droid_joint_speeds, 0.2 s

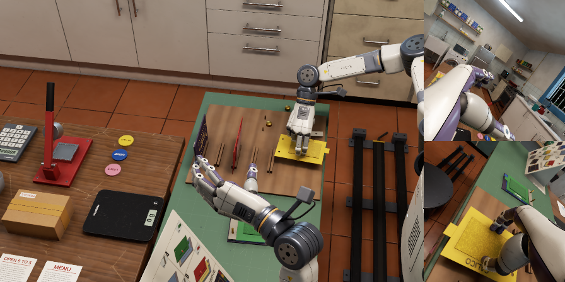R joints 78 89 -101 88 -48 69 79, 386 -479 63, 0 2 -100, 10 99 2, 49, tips 15 16 125, 23 78 125, 6 81 125, -10 43 56, -22 41 51. L joints 45 14 -18 131 26 -66 88, 532 29 487, 38 -92 -11, -88 -33 -34, 96, tips 15 12 123, 21 -106 124, 4 -106 125, -13 -107 122, -28 -104 102. Torso joints 688. Base. Camera 378 761 1304, 17 -69 -71, -98 -20 -4

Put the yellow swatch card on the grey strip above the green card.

[-0.01, -0.07, 0.03, 0.12, -0.06, -0.08, 0.14, 0.65, 0.000, 0.000, 0.000, 0.000, 0.000, 0.000, 0.000, 0.000, 0.000, 0.000, 0.000, 0.000, 0.000, 0.000, 0.000, 0.00, 0.00, 0.00, 0.00, 0.00, 0.01, 0.00, 0.00, 0.000, 0.000, 0.000, 0.000, 0.000, 0.000, 0.000, 0.000, 0.000, 0.000, 0.000, 0.000, 0.000, 0.000, 0.000, 0.000, 0.000, 0.000, 0.00]
